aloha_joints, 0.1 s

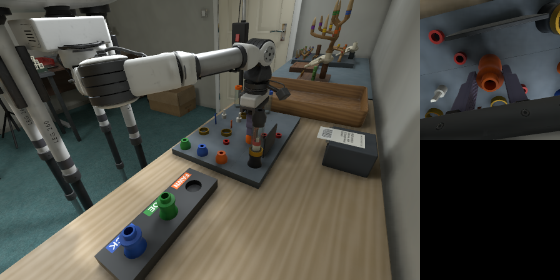R joints 26 100 -88 95 -80 90 -112, 732 202 73, 0 0 -100, 3 -100 0, 36. Torso joints 541. Camera 947 -325 387, -50 68 -54, 82 57 -4
[0.453, 1.747, -1.542, 1.664, -1.393, 1.579, -1.961, 0.33, 0.541]

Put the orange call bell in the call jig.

[0.453, 1.756, -1.534, 1.660, -1.384, 1.587, -1.962, 0.28, 0.541]
